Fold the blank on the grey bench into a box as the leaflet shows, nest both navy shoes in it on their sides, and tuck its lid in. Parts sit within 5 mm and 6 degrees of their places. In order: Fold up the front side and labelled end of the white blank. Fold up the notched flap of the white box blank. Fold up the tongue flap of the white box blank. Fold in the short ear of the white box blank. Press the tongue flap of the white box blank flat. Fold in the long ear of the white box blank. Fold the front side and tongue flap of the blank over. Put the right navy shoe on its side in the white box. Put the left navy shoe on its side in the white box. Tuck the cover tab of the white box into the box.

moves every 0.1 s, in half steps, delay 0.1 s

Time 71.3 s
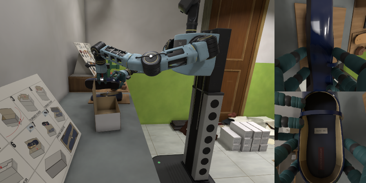C516 R463561514449531420498593537071t519457631i519545631m481540631r481461631e543547614 L447555507498584554491446584035t519525630i519474631m481475630r481526631e518521447

hold
Ri500498500
R505498504t500501500
R523486535 L503498499
R540468567
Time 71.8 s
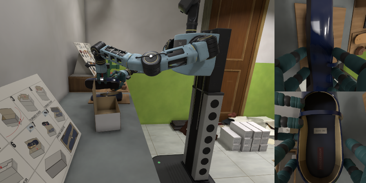C516 R463561514449531420498593537077t519453631i519547631m481546631r481454631e543547614 L447555507498584554491446584035t519525630i519474631m481475630r481526631e518521447

R543442588
R531424590502498501500 L506496500500502500500
R513430570511498500500 L512492496495516502500
R499450545523498502500 L517488494490530503500
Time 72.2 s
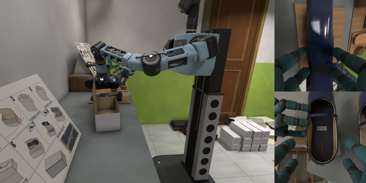C516 R468554526449531420499593537076t519454631i519546631m481546631r481454631e548535626 L447555507498584554491446584035t519525630i519474631m481475630r481526631e518521447

R496476520533498502500 L523484492485540505500
R498494506542498504500 L525484491485546505500
R499508497548498504500 L527480491483548506500
R500514494550498505500 L530480490483548504500
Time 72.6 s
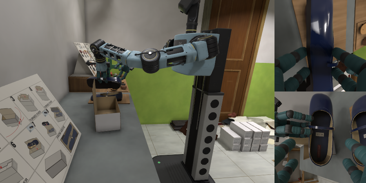C516 R468549531449543425497586551076t519454631i519546631m481546631r481454631e546526630 L449553506505588548507452587035t519525630i519474631m481475630r481526631e516518449

R499520491550498505500 L531480486483548506500
R500524489550500505500 L532480485483548504500
R501526487550500505500e448528458 L532482478483548504500e498470506
R501526487550500505500 L529484471483548504500
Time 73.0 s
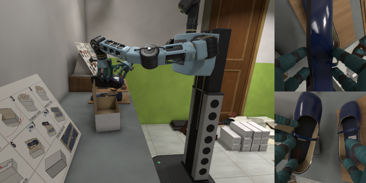C516 R467553531449560438495570572076t519454631i519546631m481546631r481454631e541531625 L454550504514592537532460586035t519525630i519474631m481475630r481526631e515513452

R501526487550498505500 L524490460484546509500
R501528486551498503500 L520494450484546513500
R501528486551498503500 L520500428484544518500
R501528486551498503500 L520504405486544520500
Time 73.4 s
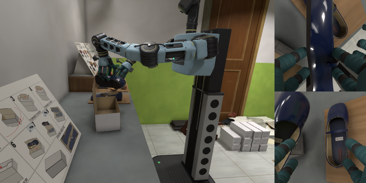C516 R467558529448573456493548588076t519454631i519546631m481546631r481454631e532535618 L458549499517595525555470578035t519525630i519474631m481475630r481526631e515511450

R501528486552498505500 L523506388486544520500
R501528486552498505500 L524508380485544522500e527506393
R501530486550498505500 L522510378485544522500e534500391
R501528486548500504500 L522508378485544522500e539498395
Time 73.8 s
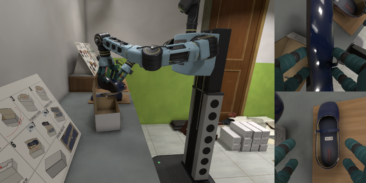C516 R467563528447581477491522597076t519454631i519546631m481546631r481454631e524538609 L460550483510599513575484564035t519525630i519474631m481475630r481526631e518514436

R502520490535500503500 L522508378486544520500e545500402
L524508378486544520500
L522508380486542520500
L523508387486540520500
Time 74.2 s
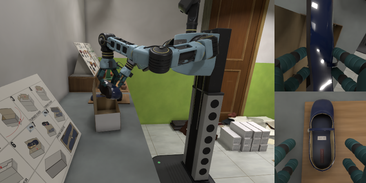C516 R466567526446584494490501600076t519454631i519546631m481546631r481454631e519539600 L463552464500600504589498545035t519525630i519474631m481475630r481526631e525514419

L518506417488530515500
hold
L505500483
hold
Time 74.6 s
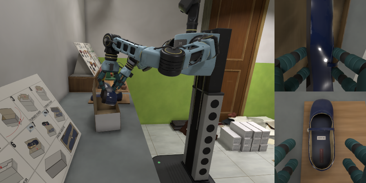C516 R467567526445584495490500600076t519454631i519546631m481546631r481454631e519539600 L465553448491600498596509528035t519525630i519474631m481475630r481526631e533514408

hold
hold
hold
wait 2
R501500503 L501498503
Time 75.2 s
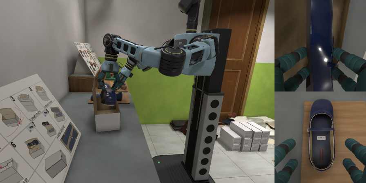C516 R466567526446584495490500600076t519454631i519546631m481546631r481454631e519539600 L465553448491600498596509527035t519525630i519474631m481475630r481526631e533514408

hold
L501498503
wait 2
R502536501 L502522501500500506500
R502572501 L502546501497500512500
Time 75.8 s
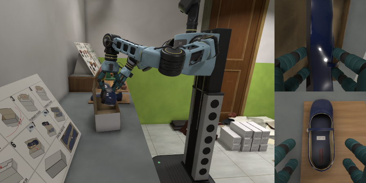C516 R466567527445584495490500600076t519454631i519546631m481546631r481454631e519539600 L465553448491600498596510527035t519525630i519474631m481475630r481526631e533514408

R502592501e521520506 L500566500498500516500
R502588501 L498574499497500518500
R502574501 L496584499497500518500i500517495m500513497
R504562501t500506500i500495500m500495500r500506500 L494588498496500516500
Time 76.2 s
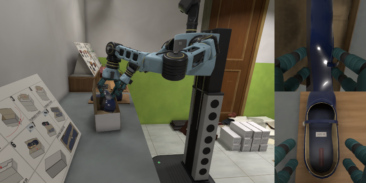C516 R466580527446584495491499600076t519454631i519546631m481546631r481454631e522542601 L464563448483598496595518527035t519525630i519474631m481475630r481526631e535518407

R504540501t500512500i500489500m500489500r500512500 L492576499
Rt500512500i500489500m500489500r500512500 L490554498
Rt500512500i500494500m500489500r500512500 L492532499
Rt500499500i500502500m500488500r500512500 L494518500
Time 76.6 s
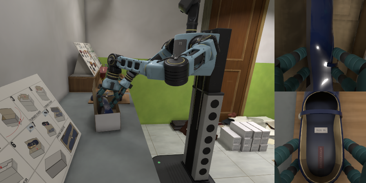C516 R466586527445584495490500600061t519463631i519540631m481537631r481464631e524544601 L462575448478597495594523527035t519525630i519474631m481475631r481526631e538523407

Rm500500499r500512500
Rt499507499i500489499m500491498r500507498 Lt500494499i500513496m500510498r500489497
Rt499514498i500479497m500481496r500518495 Lt500498499i500504499m500503499r500496499
Rt500518496i500471494m500472493r500525492 L502498501t500501500i500499500m500499500r500501500
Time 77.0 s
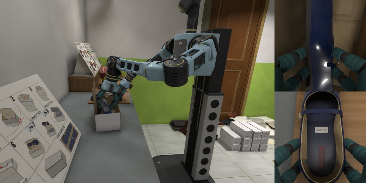C516 R466587527445584495490500600061t519464631i519541631m481536631r481468631e524544601 L462577448478597495594523527036t519525630i519473631m481475631r481526631e537524407

Ri500473495m500473494 Lt500503500i500497500m500497500r500503500
Rt500517497 Lt500503500i500497500m500497500r500503500
hold
Li500499500
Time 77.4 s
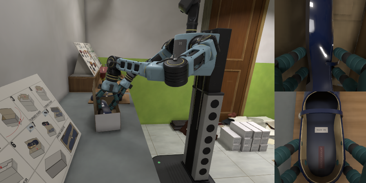C516 R466587527446584495490500600059t519465631i519540631m481535631r481469631e524544601 L462577448477597495594523527042t519528630i519470631m481472631r481529631e537524407

hold
L502498501m500499500
L502494501
L504488501
L506484502
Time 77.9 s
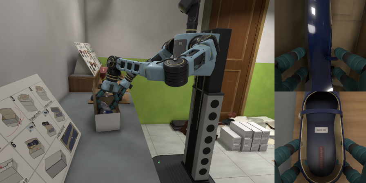C516 R466587527446584495490500600059t518465631i519540631m481535631r481469631e524544601 L462577448477597495594523527043t519529630i519470631m481471631r481529631e537524407

L506480500e497488497
L508472501e498484493
L512458503t500506500i500494500m500494500r500506500
L517434505
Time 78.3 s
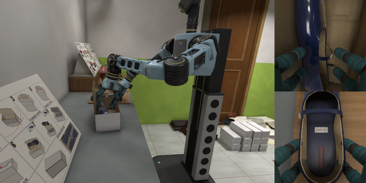C516 R466587527446584495490500600059t518465631i519540631m481535631r481469631e524544601 L462574448477597495594523527043t519529630i519470631m481470631r481529631e537522406

L521410506t500506501
L526396506r500503500
L526396506
L520424504
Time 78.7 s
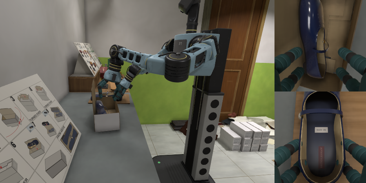C516 R466587527446584495490500600059t518465631i519540631m481535631r481469631e524544601 L465562448477597495593524527055t519536631i519464631m481465631r481535631e538518404

L512456503
hold
hold
hold
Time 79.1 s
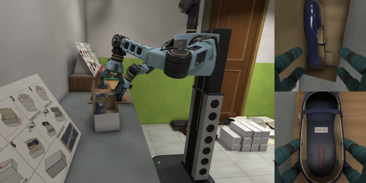C516 R466587527446584495490500600059t518465631i519540631m481535631r481469631e524544601 L467552449477597495593524527056t519536631i519464631m481465631r481536631e537515404

hold
R502454501
R498412499498500499500e477474499
R490392498493496497500
R483402500486492492500
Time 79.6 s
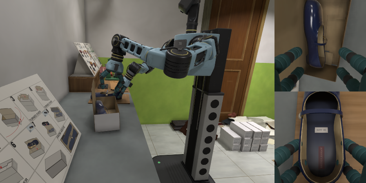C516 R466582527446584495490500600059t518465631i519540631m481535631r481469631e523543601 L467552449477597495594523527056t519536631i519464631m481465631r481536631e537515404

R480432501477484489500
R480456501467480485500
R482474502462478483500
R482480502459476479500 L503496508500502500500
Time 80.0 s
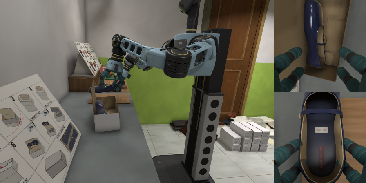C516 R463569526451586483484511598059t518465631i519540631m481535631r481469631e521538604 L467552449477597495594523527056t519536631i519464631m481465631r481536631e537515404

R480484503459476479500 L506482535502516505500
R478486502458476481500 L510466568502530512500
R478486502456476481500 L512454595505542515500
R476488501456476481500 L512450610504548517500
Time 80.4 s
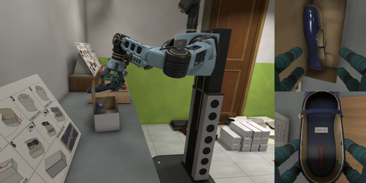C516 R461567526465584459474534591059t518465631i519540631m481535631r481469631e524537609 L467550453475597497595525521056t519536631i519464631m481465631r481536631e536515404

R474486500456476481500 L502454615506550517500e465490535
R474488500458476481500 L488462611506550517500e463490539
R474488500458478481500 L475476602506550517500
R475490499458478481500 L463488589506550517500
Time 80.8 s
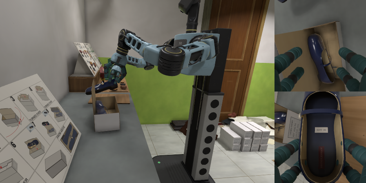C516 R457565525482575436468557576059t518465631i519540631m481535631r481469631e524537609 L468543471467594507594534497056t519536631i519464631m481465631r481536631e531514409

R473490498458478481500 L452498582506550517500
R475490497458476481500 L442504582505550519500
R474490496458476481500 L435508584505550519500
R475490497458476481500 L430510584505550519500
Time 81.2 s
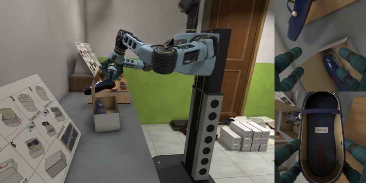C516 R453564525499560420467576557059t518465631i519540631m481535631r481469631e522539604 L461542485462591519587542473056t519536631i519464631m481465631r481536631e526514416

R476490495458476481500 L428512584505550519500
R478490496460478482500 L432512579505546519500
R485492494471484486500 L452508556505534515500
Ri499473495m499474493r499524493 L475504531
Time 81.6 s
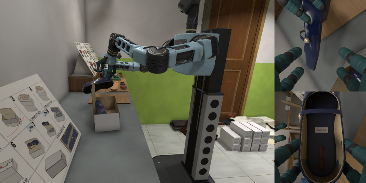C516 R449562524516539409470589533059t518465631i519540631m481535631r481469631e515539593 L449544499461587532572550452056t519536631i519464631m481465631r481536631e521515427

Ri499473495m499474493r499524493
Ri499473495m499474494r499524494
hold
Ri499473495m499474494r499524494 L501500498
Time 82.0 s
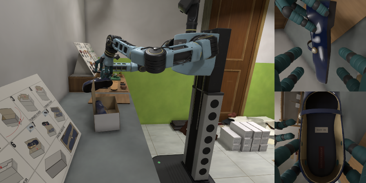C516 R448561524521532407472593526059t518465631i519540631m481535631r481469631e512538589 L446544503461585536566553447056t519536631i519464631m481465631r481536631e520515430

Ri499473495m499474494r499524494 L500502500
Ri499473495m499474493r499524493 L494514504
Ri499473495m499474493r499524493 L489528511
Ri499473495m499474494r499524494 L486540514
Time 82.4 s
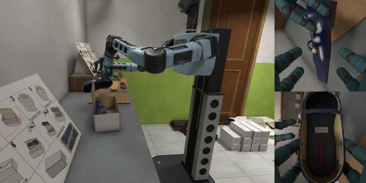C516 R448561524520532407472593526059t518465631i519540631m481535631r481469631e512538589 L445545503461584536566554447056t519536631i519464631m481465631r481536631e520516430

Ri499473495m499474494r499524494 L484546518
Ri499473495m499474494r499524494 L483546517
Ri499473495m499474494r499524494 L483544517502500501500
Ri499473495m499474494r499524494 L489532513
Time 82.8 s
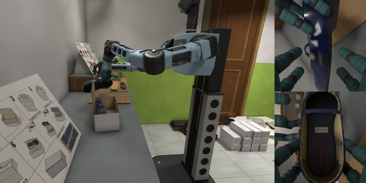C516 R448561524520532408472592526059t518465631i519540631m481535631r481469631e512538589 L443552506461585536566553447056t519536631i519464631m481465631r481536631e519518434

Ri499473495m499474494r499524494
Ri499473495m499474494r499524494
Ri499473495m499474494r499524494 L503500499499500502500t500494500i500506500m500506500r500494500
Ri498473495m499474494r499524494 L503500497t500488500i500512500m500512500r500488500
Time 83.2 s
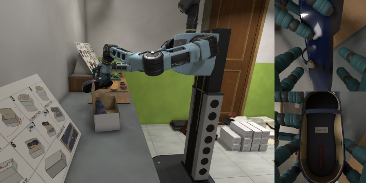C516 R448561524520532407472592526059t518465631i519540631m481535631r481469631e512538589 L441556508461584537566554447056t519536631i519464631m481465631r481536631e519519436

Ri498473495m499474494r498524494 Lt500488500i500512500m500512500r500488500
Ri498473495m498474494r498524494 Lt500488500i500512500m500512500r500488500
Ri498473495m498474493r498524493 Lt500499499i500503499m500502499r500498499
Ri498473495m498474493r498524493 L503498499t500496498i500509497m500508498r500492498
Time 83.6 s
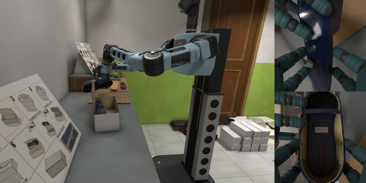C516 R448561524520532407472592526059t518465631i519540631m481535631r481469631e512538589 L441556508460584537566554447037t519526631i519473632m481474631r481527631e519520436

Ri498473495m498474494r498524494 Lt500491496i500516494m500514495r500485495
Ri498473495m498474494r498524494 Lt500490497i500517495m500515495r500484495
Ri498473495m498474494r498524494
Ri498473495m498474493r498524493 Lm500514496r500485496
Ri498473495m498474493r498524493
R504498500498500499500i498473495m498474494r498524494
Ri498473495m498474494r498524494
Ri498473495m498474494r498524494
Ri498473495m498474493r498524493
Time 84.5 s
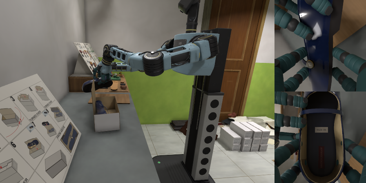C516 R448561524520532407472593526059t518465631i519540631m481535631r481469631e512538589 L441556508460584536566554447035t519525630i519474631m481475631r481526631e519519436

Ri498473495m498474493r498524493
Ri498473495m498474494r498524494
Rt501517497i498473495m498474494r498524494
Ri498473495m498474494r498524494 L503496497
Ri498473495m498474493r498524493
Ri498473495m498474493r498524493
R503498499i498473495m498474493r498524493
Ri498473495m498474494r498524494
Ri498473495m498474494r498524494
Ri498473495m498474494r498524494 L503498497
R503498499500500500500t500509499i499486499m499487498r499512498
Rt500501500i500501500m500500499r500500499
Rt500498500i500502500m500502500r500498500
Rt500496500i500504500m500504500r500496500
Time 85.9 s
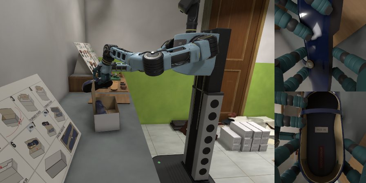C516 R448561524520532407472593525061t519463631i519541631m481536631r481467631e512538589 L441556507460584536566554447035t519525630i519474631m481475631r481526631e519519436

Rt500490500i500510500m500510500r500486500
Rt500490500i500508500r500486500
Rt499494500i500502500r500491500
Rt499499500i500498500
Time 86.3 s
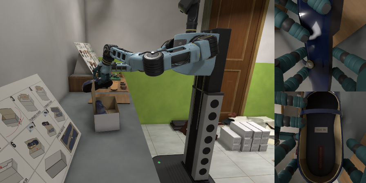C516 R448561524520531407472593525079t519454631i519549631m481545631r481455631e512538588 L441556507460584537566554447035t519525630i519474631m481475631r481526631e519520436

Rm500501500
hold
R502492512
R496480533
R491470555
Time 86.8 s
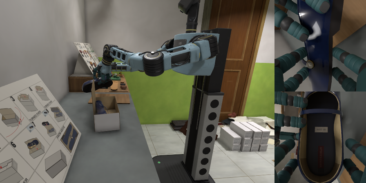C516 R447561524520531407472593525077t518454631i519547631m481546631r481454631e512538589 L441556507460584537566554447035t519525630i519474631m481475631r481526631e519520436

R489464567
R492468559 L513494499499494497500
R496478537 L532488500495480491500e498486495
R500486517 L550480498493468486500
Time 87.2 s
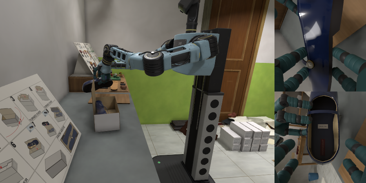C516 R445556534520531407472593525077t518454631i519547631m481546631r481454631e511535592 L441556507460585536567553448035t519525630i519474631m481475631r481526631e519520436

R503494503 L563476499490460483500
L570476497490458481500
L573474494488458480500
L572474486489458479500
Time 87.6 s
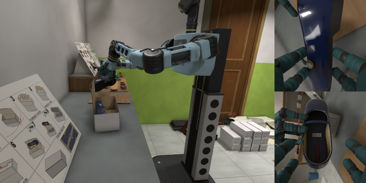C516 R445555535520531407472593525077t518454631i519547631m481546631r481454631e511534592 L451553507462590523581544461035t519525630i519474631m481475631r481526631e519517435

L567478473489456479500
L555484453491456479500
L540490432494458478500
L527494410496460477500
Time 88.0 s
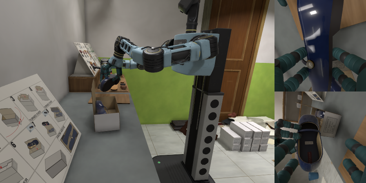C516 R445555536520531407472593525077t518454631i519547631m481546631r481454631e511534592 L461550502468594510592533479035t519525630i519474631m481475631r481526631e518515434

L518500389497462475500
L514502372498464478500e525496437
L511506363498464478500
L511506358500466478500
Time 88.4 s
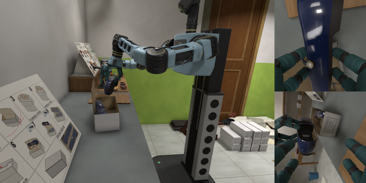C516 R445555535520531407472593525077t518454631i519547631m481546631r481454631e511534592 L463550485478598504598522498035t519525630i519474631m481475631r481526631e521515427

L511504358500466478500
L511504358500466478500
L513504359498466478500
L510504381498470482500
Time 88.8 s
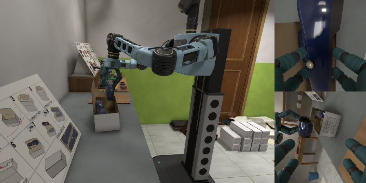C516 R445555535520531407472593525077t518454631i519547631m481546631r481454631e511534592 L465551463489599501598510516034t519525630i519474631m481475631r481526631e527515416

L509502422
hold
hold
hold
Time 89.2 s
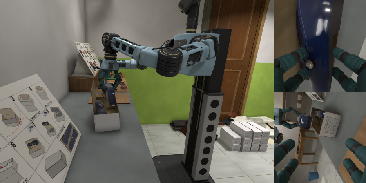C516 R445555535520531407472593525077t518454631i519547631m481546631r481454631e511534592 L466552451496600500596504527034t519525630i519474631m481475631r481526631e531515410

L503498499
Lt500492499
L506520500499500504500
L516560502496500509500e521522485
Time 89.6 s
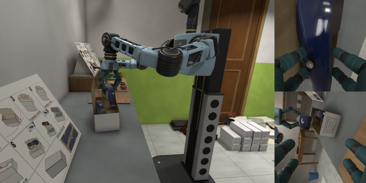C516 R445555535520531407472593525077t518454631i519547631m481546631r481454631e511534592 L466552451496600499596504527035t519525631i519474631m481475631r481526631e531515410

L522586504497500512500e530532479
L520586504
L510566502501500496500
L498550499505500483500
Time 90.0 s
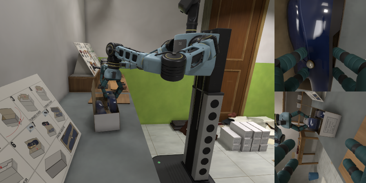C516 R445555535520531407472593525077t518454631i519547631m481546631r481454631e511534592 L468564451491600498596510527035t519525631i519474631m481475630r481526631e535519408

L490538498507500472500
L488532497508500469500
L491524496506500474500
L494514498
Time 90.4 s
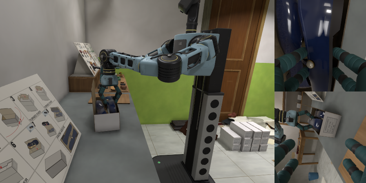C516 R445555535520531407472593525077t518454631i519547631m481546631r481454631e511534592 L467571451505600501596495527035t519525631i519474631m481475630r481526631e532521412

Lt500496499i500507498m500507498r500492498
Lt500499500i500499500m500499500r500499500
Lt500502500i500498500m500498500r500502500
Lt500503500i500498500m500497500r500503500
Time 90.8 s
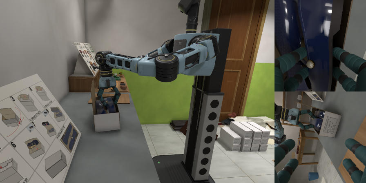C516 R445555535520531407472593525077t518454631i519547631m481546631r481454631e511534592 L466572451510600502596490527037t519526631i519473631m481474631r481527631e530521415

hold
Lt500502500m500499500r500501500
L503496499m500499500
L503490499
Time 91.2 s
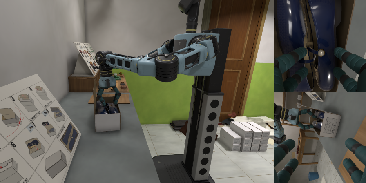C516 R445555535520531407472593525077t518454631i519547631m481546631r481454631e511534592 L466572451509600502596490527041t519529631i519472631m481472631r481529631e530521415

L503472499
L503448499
L504438500501494503500
L507444498505480510500
